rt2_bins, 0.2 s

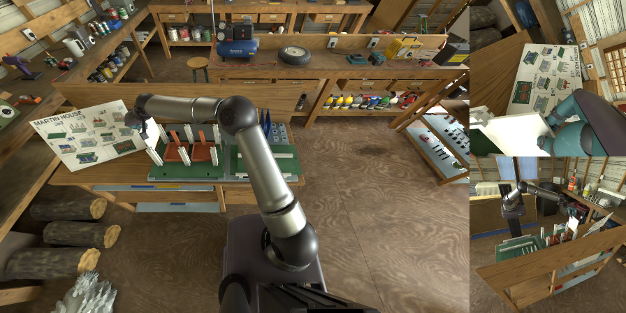R 537 586 272, 44 8 -89, -7 100 6, 0, tips 15 39 124, 20 54 126, 6 54 125, -10 41 57, -20 36 58. Base. Head 0 56. Camera 14 156 808, 56 0 -83, 0 -100 0

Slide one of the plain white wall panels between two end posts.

0 128 128 96 128 128 128 253 128 128 128 128 128 128 128 128 128 128 128 128 128 128 128 128 128 128 128 128
